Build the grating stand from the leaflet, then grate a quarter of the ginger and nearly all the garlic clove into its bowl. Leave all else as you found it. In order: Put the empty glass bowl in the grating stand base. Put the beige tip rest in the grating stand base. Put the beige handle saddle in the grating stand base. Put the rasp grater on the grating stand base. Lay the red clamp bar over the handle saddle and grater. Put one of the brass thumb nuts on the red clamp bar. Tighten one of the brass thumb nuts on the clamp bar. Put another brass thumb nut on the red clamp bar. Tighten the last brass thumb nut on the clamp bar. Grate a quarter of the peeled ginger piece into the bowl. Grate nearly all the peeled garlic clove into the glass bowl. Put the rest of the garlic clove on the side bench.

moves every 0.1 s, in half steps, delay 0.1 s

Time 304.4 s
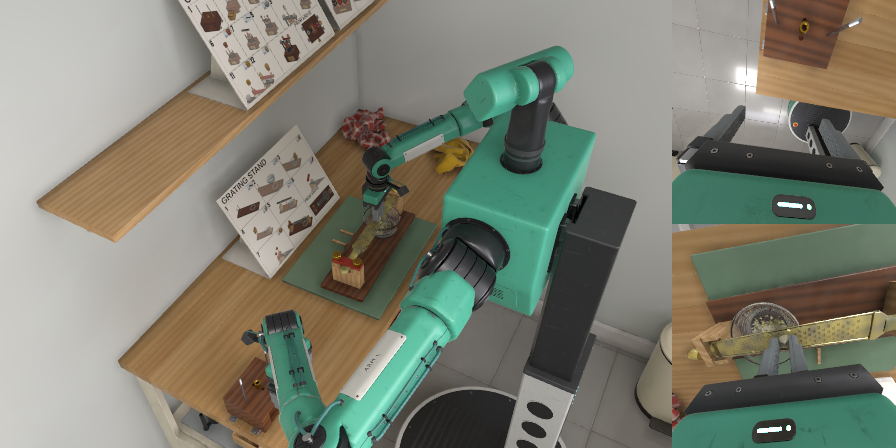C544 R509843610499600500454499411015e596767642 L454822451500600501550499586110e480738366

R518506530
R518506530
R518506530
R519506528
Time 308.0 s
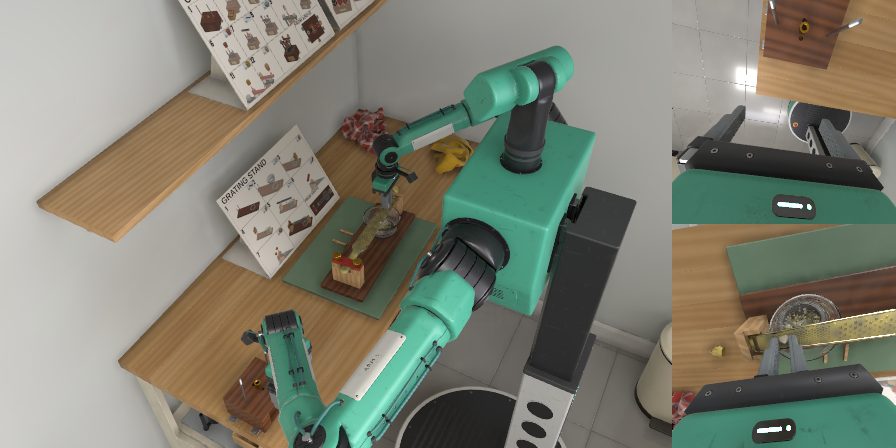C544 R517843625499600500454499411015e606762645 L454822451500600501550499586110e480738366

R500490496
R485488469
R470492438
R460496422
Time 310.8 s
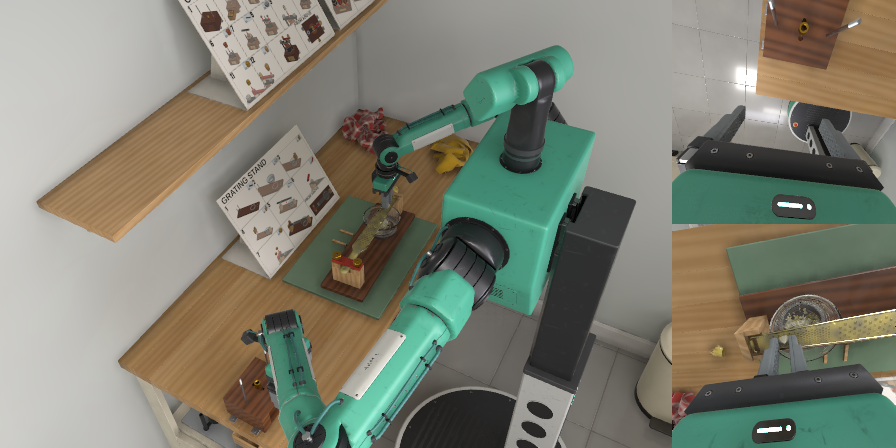C544 R517843624499600500454499411015e606762644 L454822452500600501550499586110e480738366

R460498422
R463500426
R477506454
R495510484
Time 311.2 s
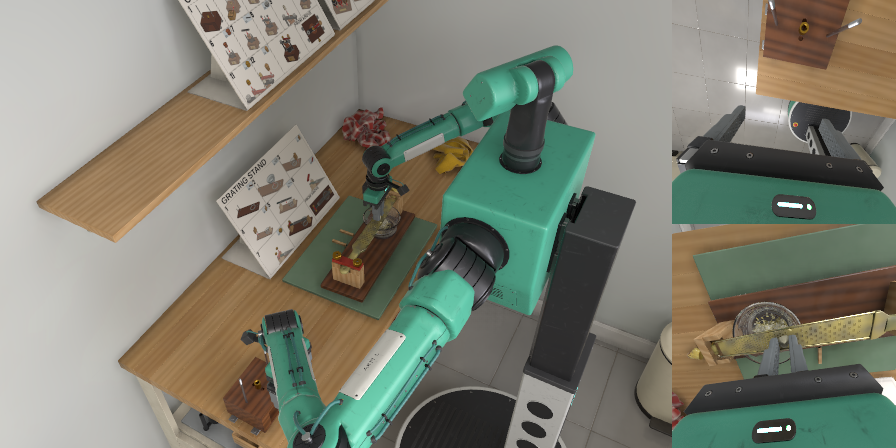C544 R509842609499600500454499411015e597767642 L454822451500600501550499586110e480738366

R509508509
R514504521
R517506527
R518506530
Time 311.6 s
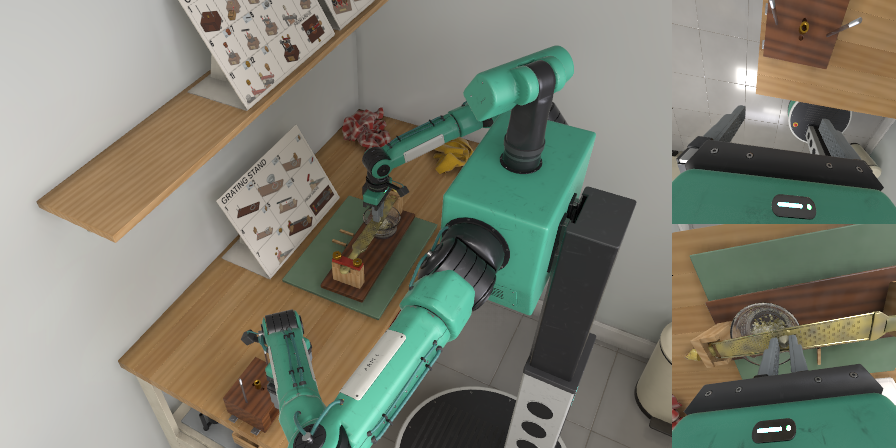C544 R509843610499600500454499411015e596767642 L454822451500600501550499586110e480738366

R518506530
R518506530
R518506530
R519506528
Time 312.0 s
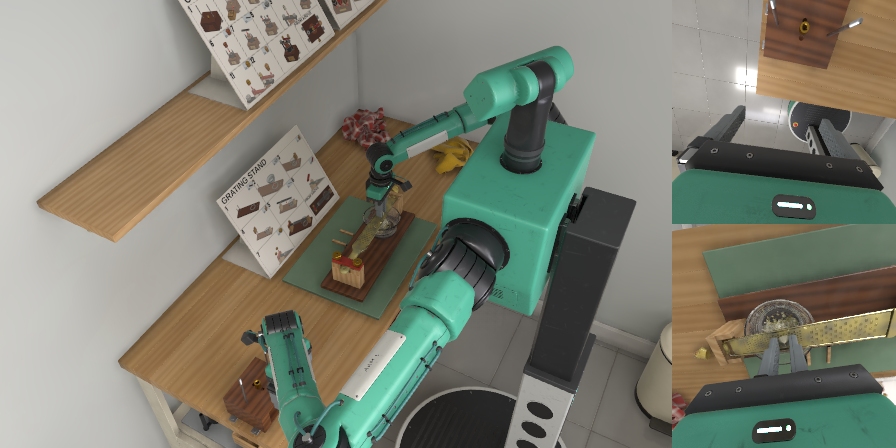C544 R512843615499600499454499411015e600765643 L454822451500600501550499586110e480738366

R519506528
R518506530
R518506530
R517504527
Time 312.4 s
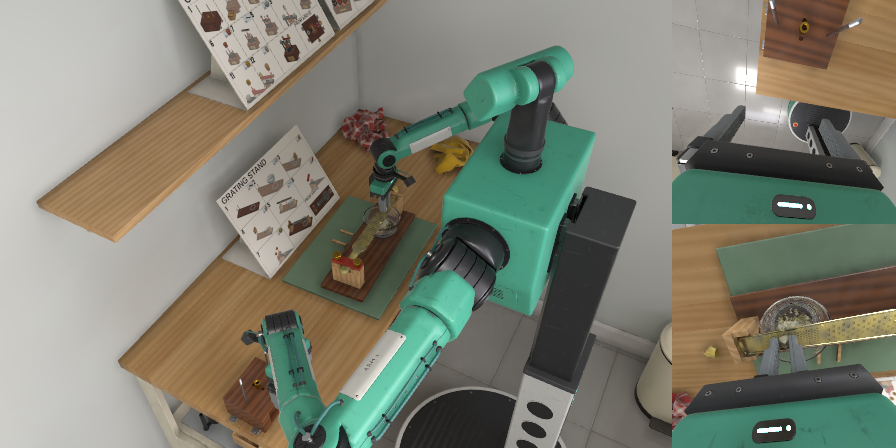C544 R515843621499600500454499411015e604764644 L454822451500600501550499586110e480738366

R514498517
R505494503
R485492469e473502499
R467492439
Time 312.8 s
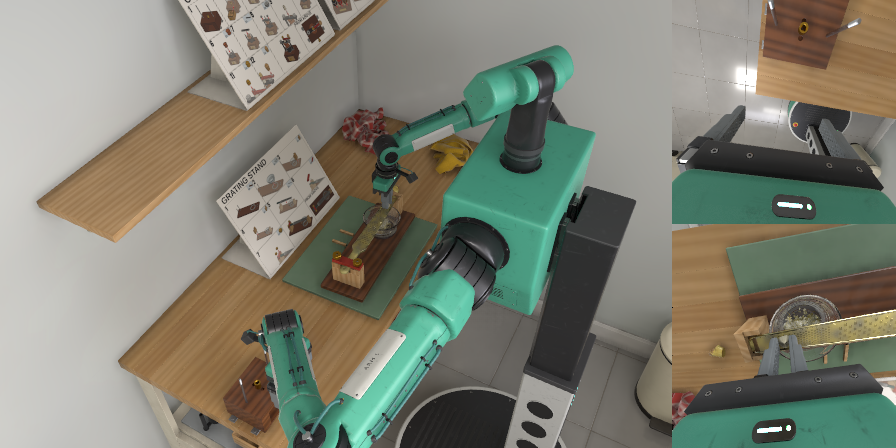C544 R517843624499600500454499411015e606762644 L454822452500600501550499586110e480739366

R460496422
R465500426
R479506455
R494510486
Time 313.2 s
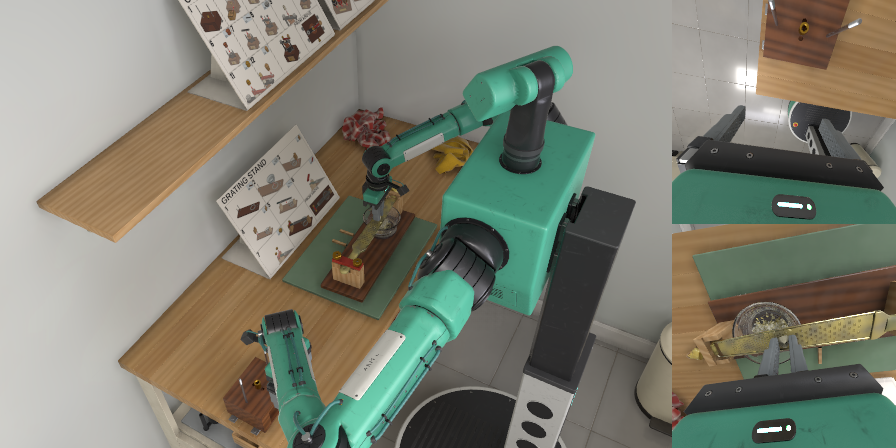C544 R509843609499600500454499411015e596766642 L454822451500600501550499586110e480738366

R509508509
R514506521
R517506527
R519506528
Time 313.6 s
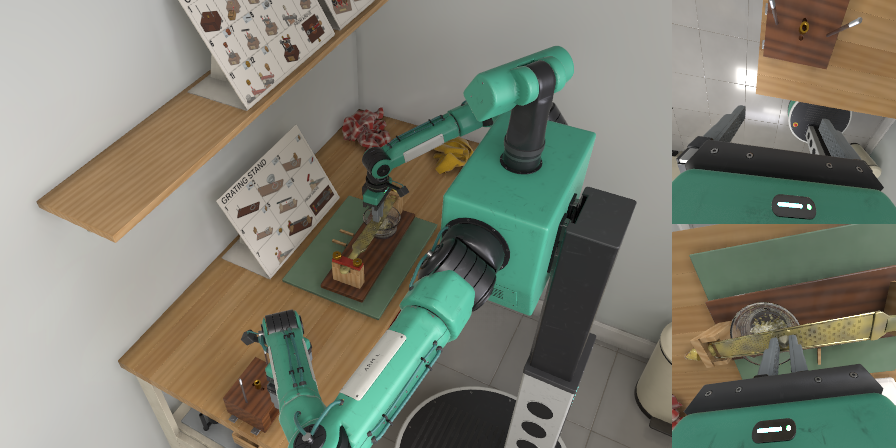C544 R509843610499600500454499411015e596767642 L454822451500600501550499586110e480738366

R518506530
R519506528
R520506531
R520506531
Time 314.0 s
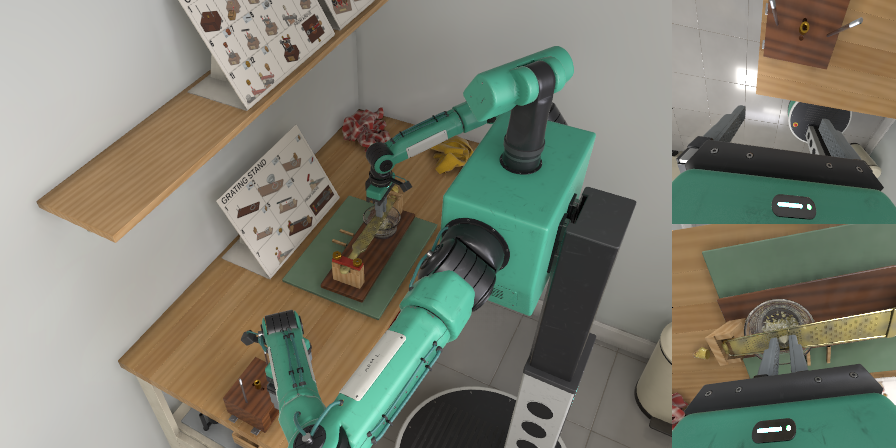C544 R512843616499600500454499411015e600765643 L454822451500600501550499586110e480739366

R518506530
R519506528
R519506528
R517504527
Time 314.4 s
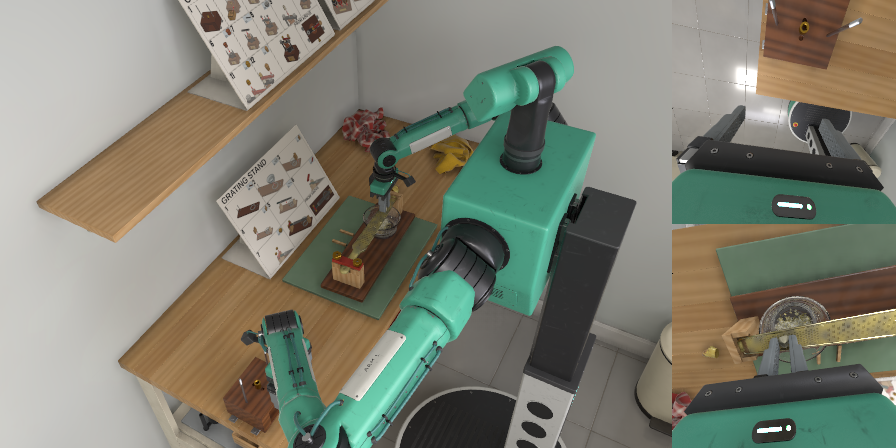C544 R515843621499600499454499411015e603763644 L454822451500600501550499586110e480739366

R512498520
R503494504
R485492469
R468492437
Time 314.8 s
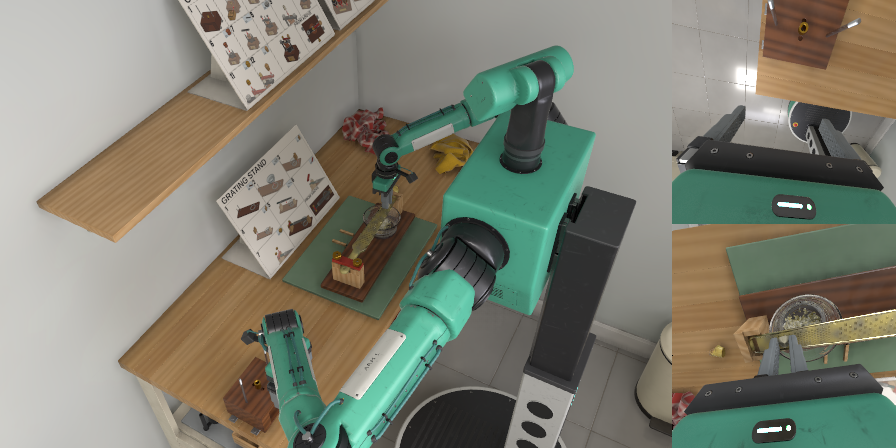C544 R517843624499600500454499411015e606762645 L454822452500600501550499586110e480739366

R461496425
R462500427
R477506454
R495510484
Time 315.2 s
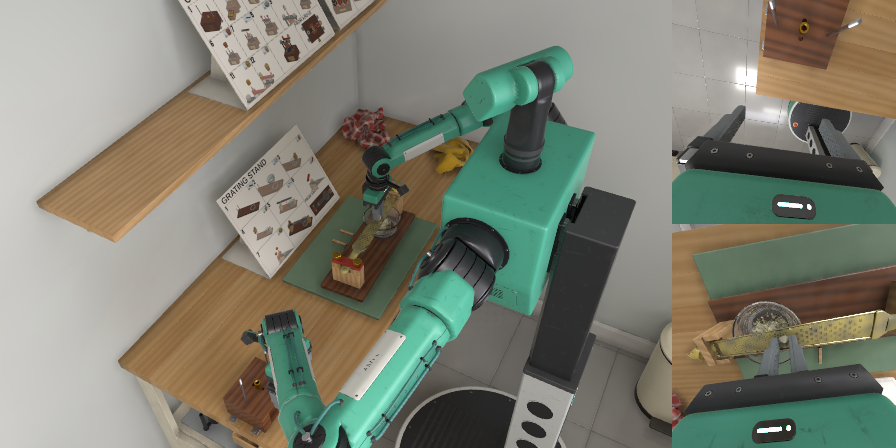C544 R510843611499600500454499411015e596767642 L454822451500600501550499586110e480738366

R509508509
R515506522
R519506528
R519506528
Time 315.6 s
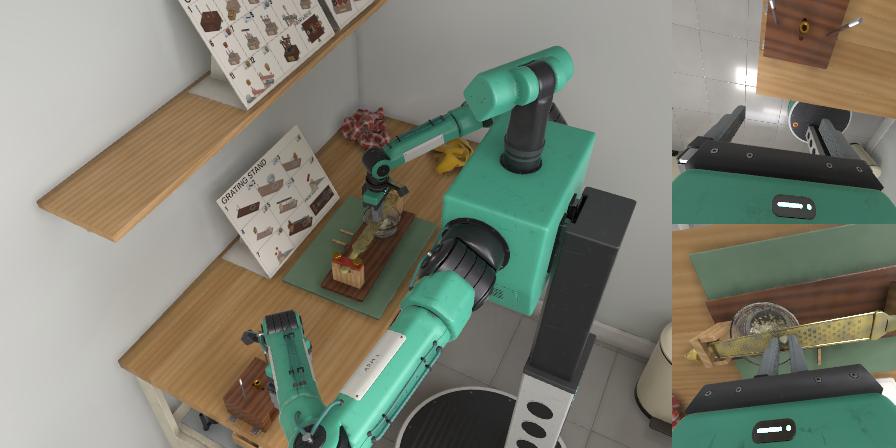C544 R510843611499600500454499411015e596767642 L454822451500600501550499586110e480738366

R519506528
R518506530
R518506530
R518506530
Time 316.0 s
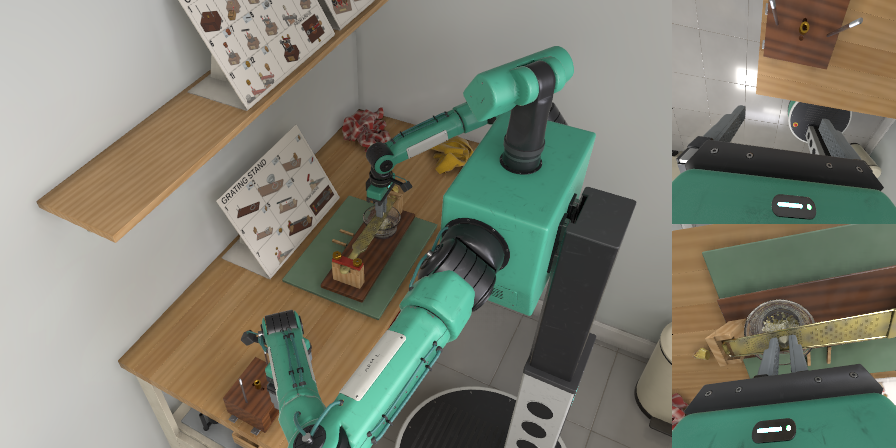C544 R513843616499600499454499411015e600765643 L454822451500600501550499586110e480739366

R518506530
R518506530
R518506530
R517506527
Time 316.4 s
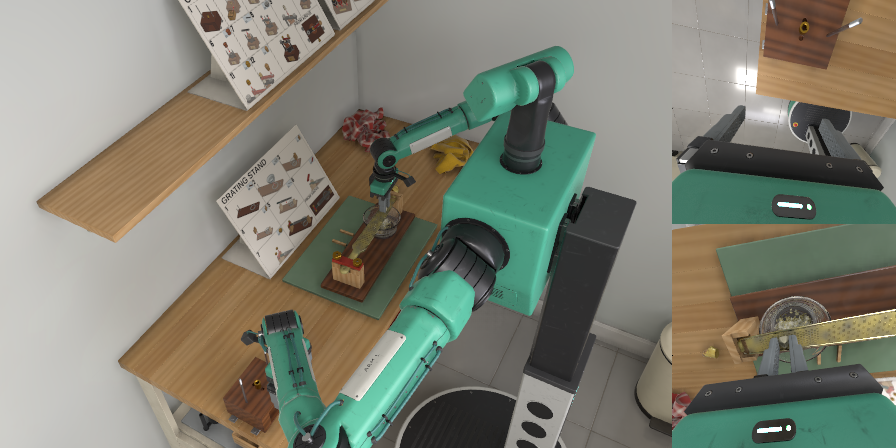C544 R515843621499600499454499411015e603763644 L454822451500600501550499586110e480739366

R513506518
hold
hold
hold
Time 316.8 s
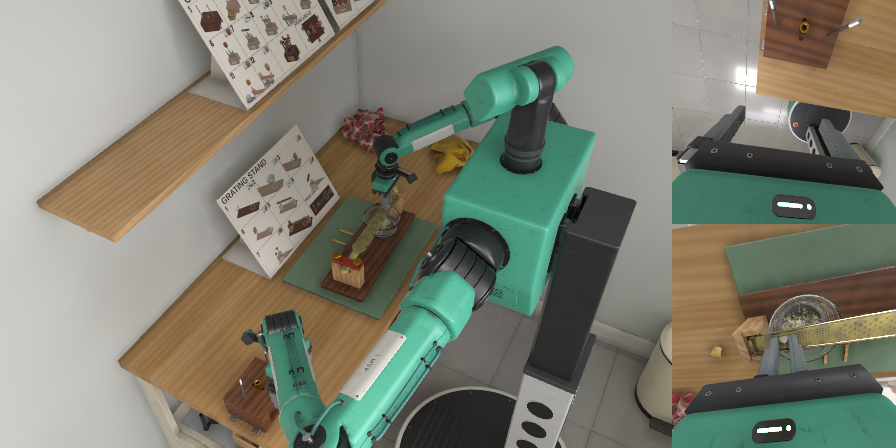C544 R517844624499600500454499411015e606762644 L454822451500600501550499586110e480739366

hold
hold
R504496502
R499490497
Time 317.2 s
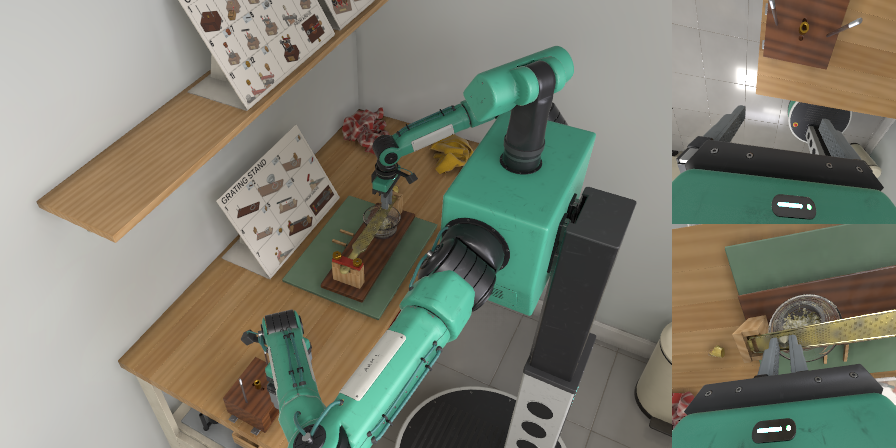C544 R517844625499600500454499411015e606762644 L454822451500600501550499586110e480739366

R485488469
R470490438
R462496423
R463500426e444522486
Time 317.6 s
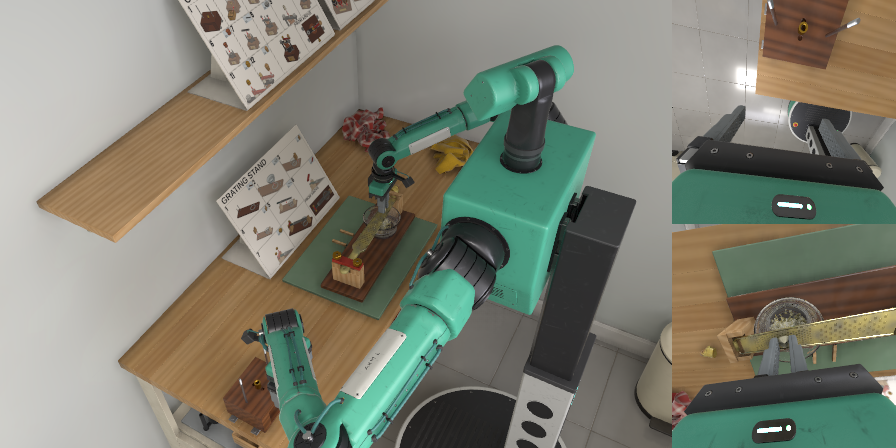C544 R514842619499600500454499411015e602764644 L454822452500600501550499586110e480738366

R477508454
R494512486
R509510509
R514504521
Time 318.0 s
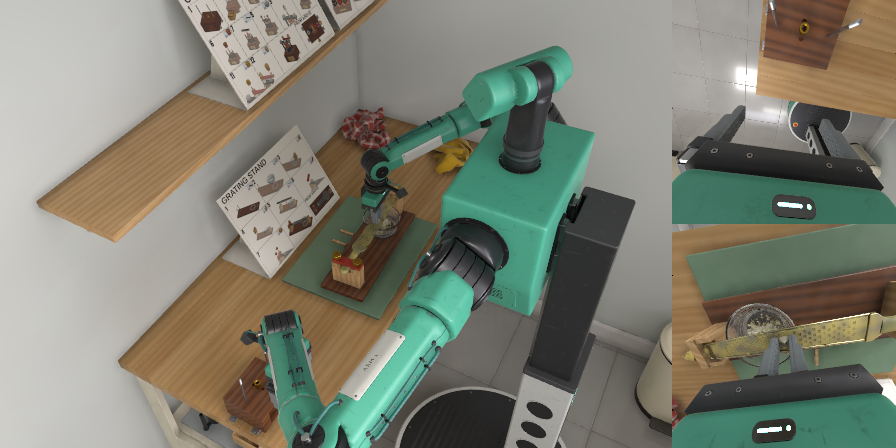C544 R508844609499600500454500411015e595767642 L454822451500600501550499586110e480738366

R517504527
R519504528
R517504527
R517504527
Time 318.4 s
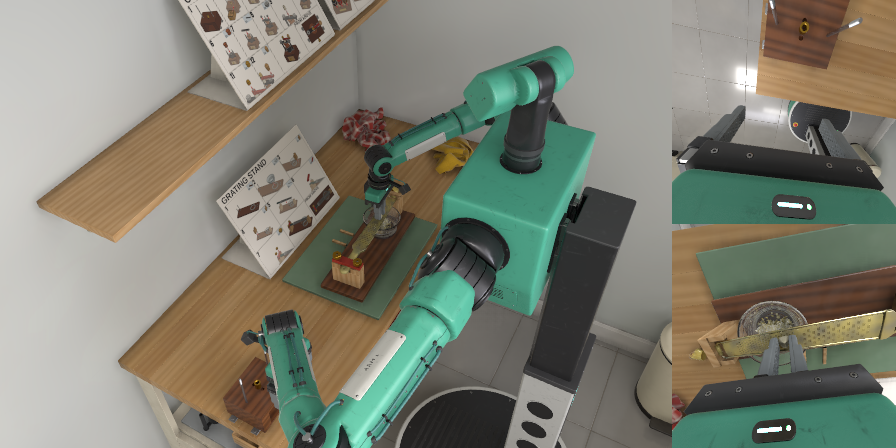C544 R511844614499600500454499411015e598766643 L454822451500600501550499586110e480738366

R518504530
R519504528
R517504527
R517504527
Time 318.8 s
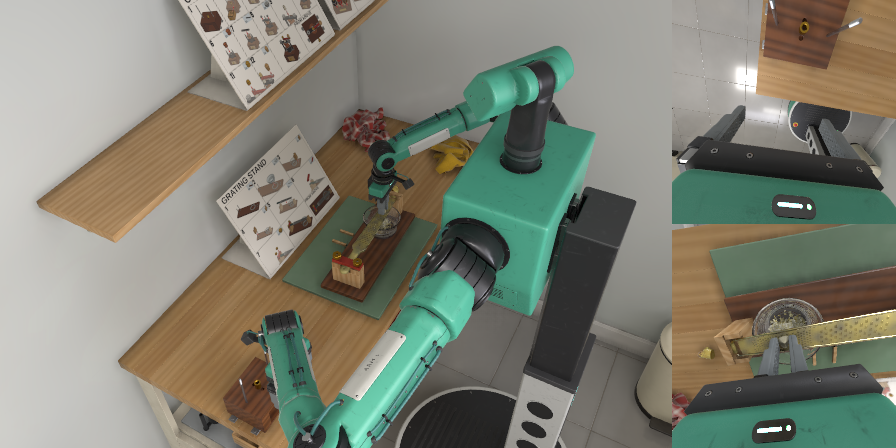C544 R514844619499600499454499411015e602764644 L454822451500600501550499586110e480738366

R516504529
R515502526
R511496517
R504490502
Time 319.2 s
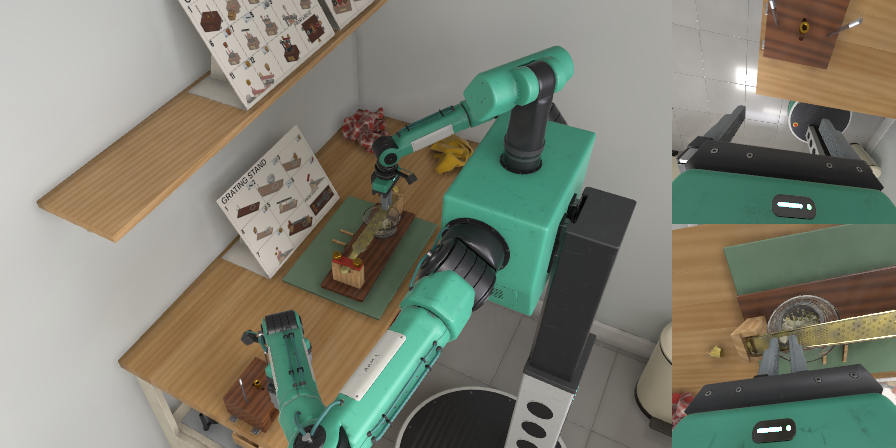C544 R517844624499600500454499411015e605762644 L454822451500600501550499586110e480738366

R485488469
R467490439
R459496424
R463500426
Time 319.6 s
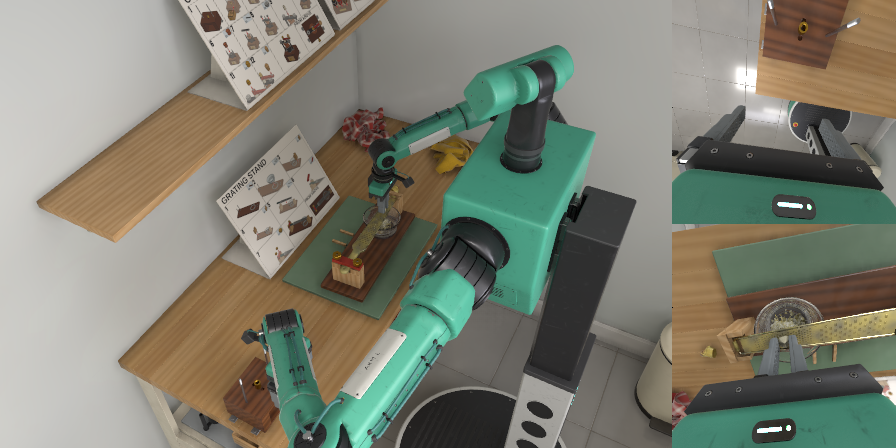C544 R513842617499600500454499411015e602764644 L454822452500600501550499586110e480738366

R478508452
R495512484
R509510509
R515504522
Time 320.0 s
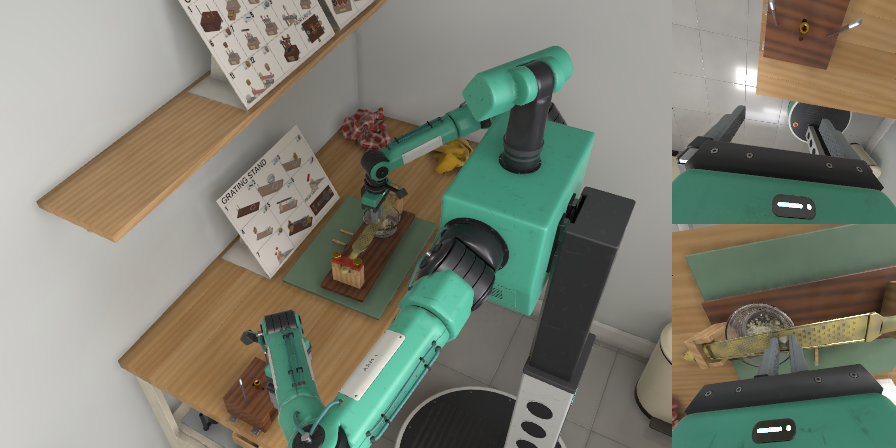C544 R508844609499600500454499411015e595768641 L454822451500600501550499586110e480738366

R519504528
R516504529
R516504529
R516504529
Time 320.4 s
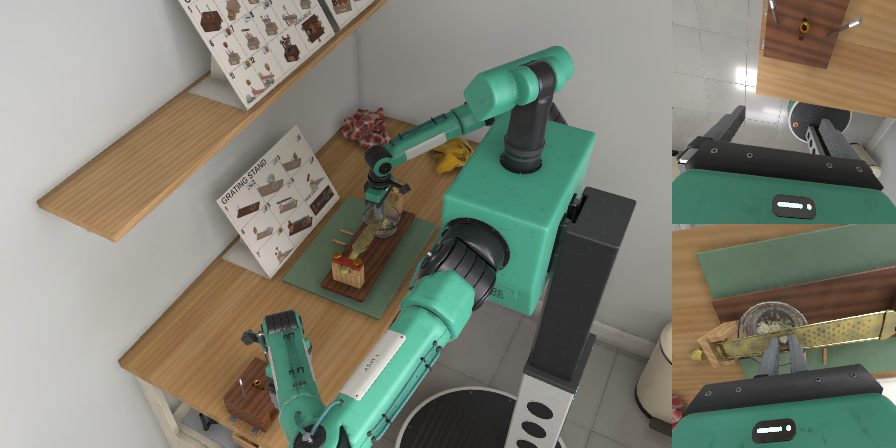C544 R511844614499600499454499411015e598766642 L454822451500600501550499586110e480738366

R518504530
R517506527
R517504527
R518504530
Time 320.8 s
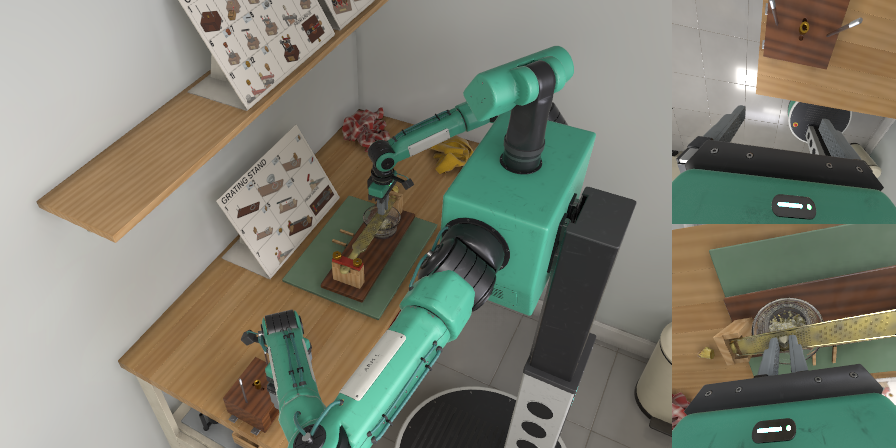C544 R514844618499600500454499411015e602764643 L454822451500600501550499586110e480738366

R518504530
R516504525
R512496516
R504490502
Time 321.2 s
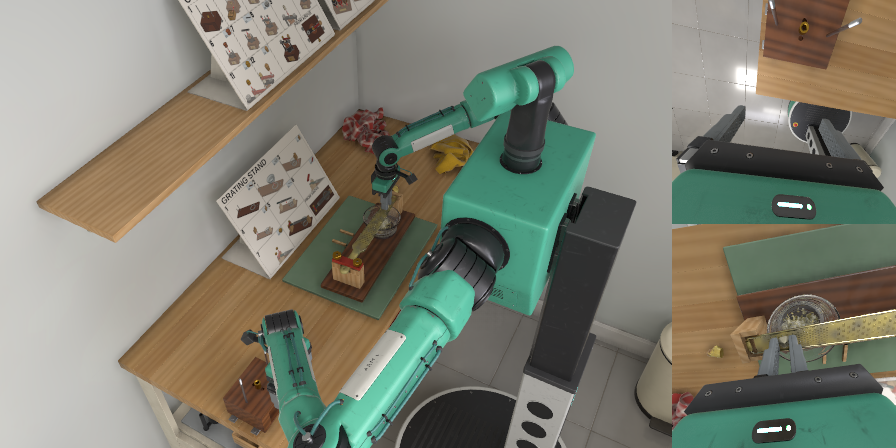C544 R517844624499600499454499411015e605763644 L454822451500600501550499586110e480739366

R485488469
R468492437
R459498424e443522488
R462500427
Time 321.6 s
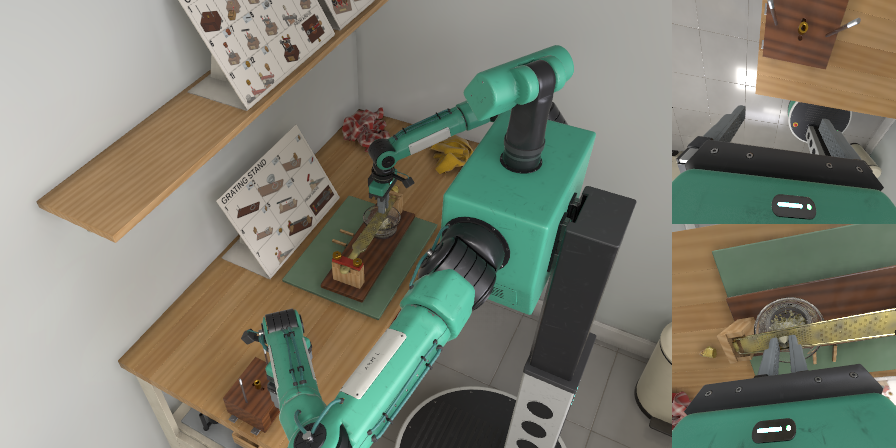C544 R514842619499600500454499411015e602764644 L454822452500600501550499586110e480738366

R477506454
R495514484
R509510509
R515504522
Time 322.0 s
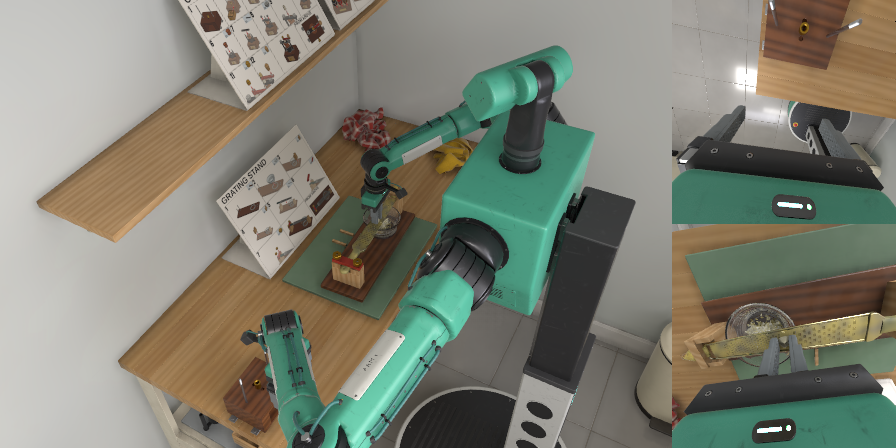C544 R508844609499600500454499411015e595767641 L454822451500600501550499586110e480738366

R517504527
R518504530
R519506528
R519506528
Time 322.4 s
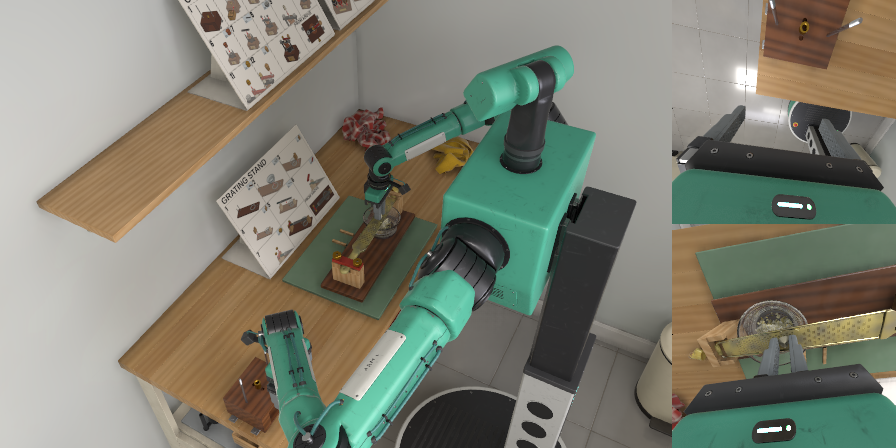C544 R511844614499600499454499411015e598766642 L454822451500600501550499586110e480738366

R518506530
R518506530
R516506529
R518506530500502500506
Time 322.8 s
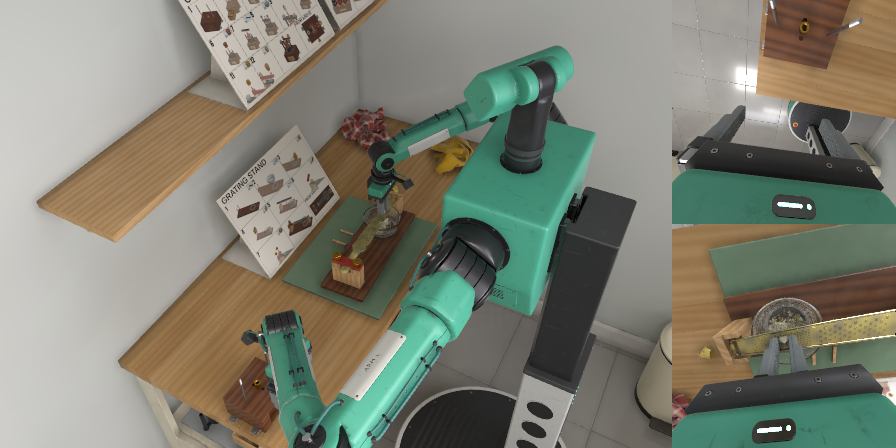C544 R514844619499600500454499411015e601764643 L454822451500600501550499586110e480738366

R518506530
R517504527500500500500
R513504518
R507504508
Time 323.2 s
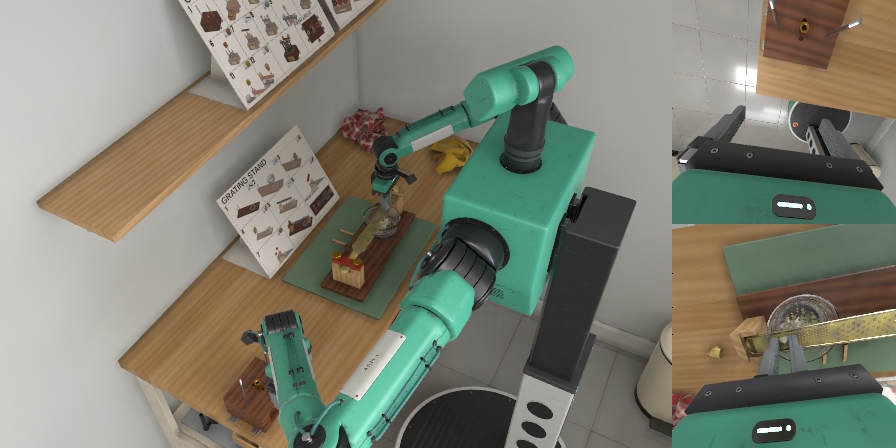C544 R517844625499600499454499411015e605762644 L454822451500600501550499586110e480738366

hold
hold
hold
hold
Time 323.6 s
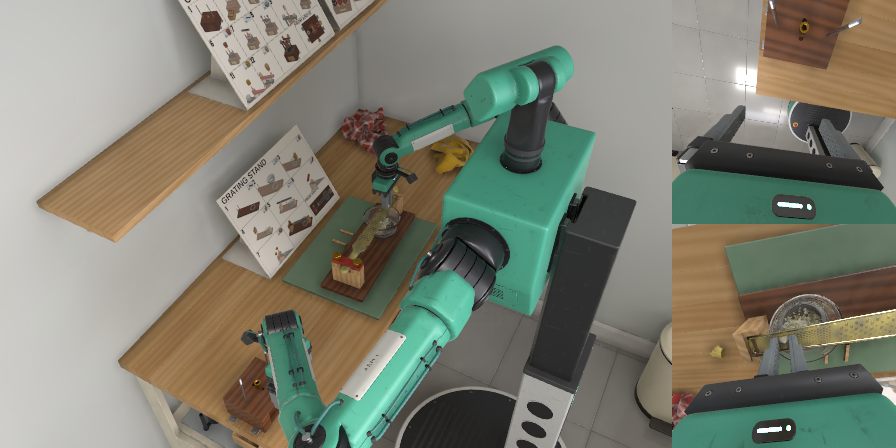C544 R517844625499600499454499411015e606762644 L454822451500600501550499586110e480738366

hold
R502498501
R500492496
R486490467
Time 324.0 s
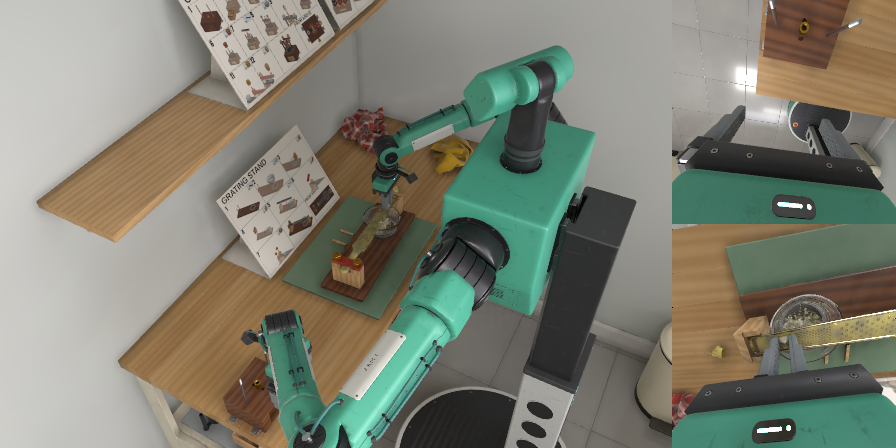C544 R517844625499600500454499411015e606762644 L454822451500600501550499586110e480738366

R468492437
R460496422
R463500426
R477506454
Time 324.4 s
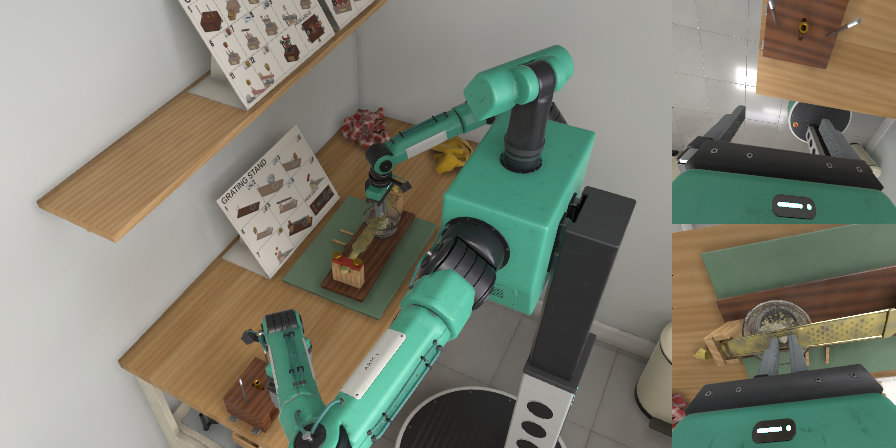C544 R512843614499600500454499411015e599765643 L454822451500600501550499586110e480738366

R495510484
R509508509
R515504522
R517504527
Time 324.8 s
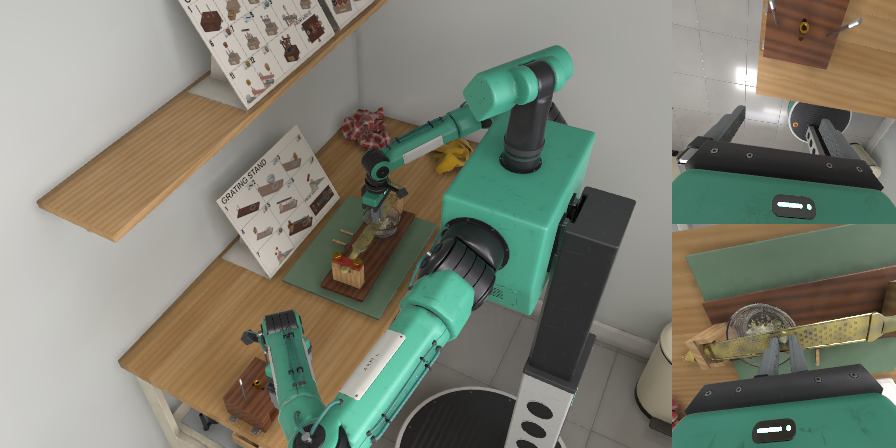C544 R509844609499600500454499411015e595768641 L454822451500600501550499586110e480738366

R518504530
R516504529
R517504527
R519504528
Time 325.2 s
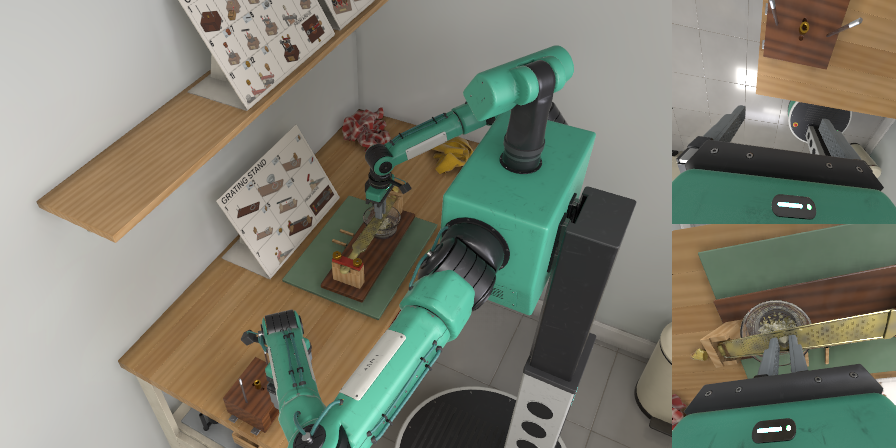C544 R511844614499600499454499411015e599766643 L454822451500600501550499586110e480738366

R518504530
R516504529
R517504527
R517504527
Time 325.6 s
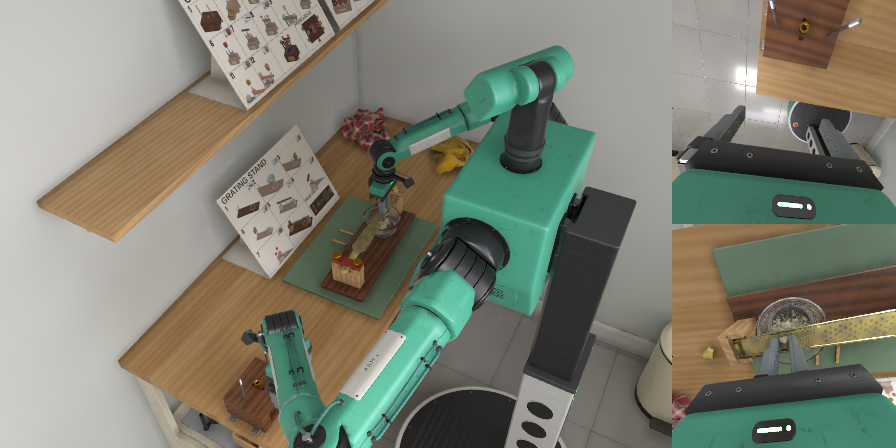C544 R514844620499600499454499411015e603764644 L454822451500600501550499586110e480738366

R516504525
R511504517
hold
hold
